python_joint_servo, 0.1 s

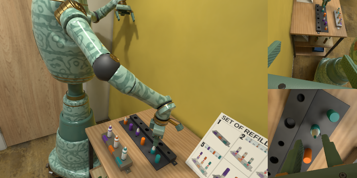R joints 46 59 -74 63 100 -67 -130, 415 -507 89, 3 2 -100, -49 -87 -3, 34. L joints 54 72 -20 119 -87 98 -62, 361 243 564, 16 -75 -64, -98 -18 -3, 110. Torso joints 496. Base. Camera 121 -985 636, 26 85 -46, 97 -23 12
right.servo_j([0.803, 1.031, -1.289, 1.092, 1.742, -1.168, -2.269])
right.gripper.move(0.034)
left.servo_j([0.936, 1.249, -0.348, 2.072, -1.515, 1.710, -1.073])
left.gripper.move(0.110)
torso.move(0.496)
base.move(0.000, 0.000, 0.000)

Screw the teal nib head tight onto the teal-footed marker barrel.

right.servo_j([0.790, 1.003, -1.288, 1.040, 1.741, -1.154, -2.299])
